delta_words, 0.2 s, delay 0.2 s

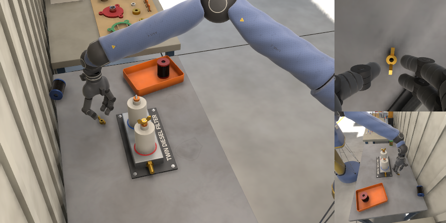R -263 1128 1150, 1 100 -1, 72 0 70, 27, tips 0 -25 177, 15 24 178, -15 23 178. Base. Camera 1164, 1 70 72, 100 -1 0

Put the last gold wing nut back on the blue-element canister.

R left 1 down 19 away 1 cw 1 open 1t500499500i500500500m500500500 B500500500
